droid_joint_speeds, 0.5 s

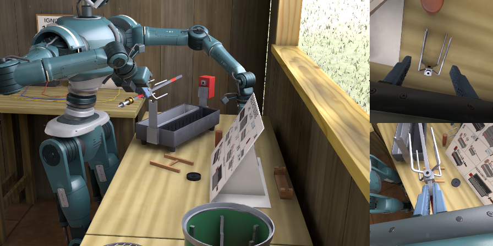R joints 74 80 -64 124 -56 66 -53, 363 -195 313, 7 71 -70, 100 0 9, 7. L joints 92 28 -124 62 -71 63 49, 578 248 81, 0 0 -100, -35 94 0, 76. Torso joints 495. Base. Camera 1052 -1533 705, -36 88 -31, 92 38 2

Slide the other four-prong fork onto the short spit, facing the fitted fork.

[0.00, 0.00, 0.00, 0.00, 0.00, 0.00, 0.00, 1.00, -0.14, -0.06, 0.01, -0.13, -0.01, -0.08, -0.04, 0.31, 0.000, 0.000, 0.000, 0.000]
